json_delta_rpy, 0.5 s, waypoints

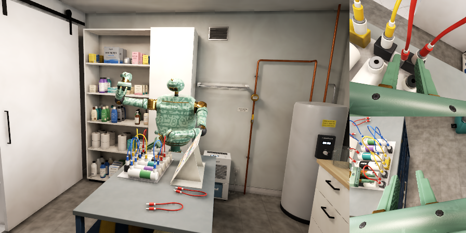R 434 -380 487, 73 13 -67, 24 -97 8, 28. L 548 -110 95, 11 -84 -54, -96 -22 15, 25. Base. Camera 2141 421 642, -96 -20 -17, -21 98 4

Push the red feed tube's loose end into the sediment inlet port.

{"right": {"position": {"x": -0.2, "y": 0.0, "z": 0.0}}, "left": {"position": {"x": 8.1, "y": -2.7, "z": -3.4}, "rotation": {"roll": 0.8, "pitch": 2.5, "yaw": 1.0}}, "base": {"forward": 0.0, "left": -0.2, "turn_left": 0.0}}
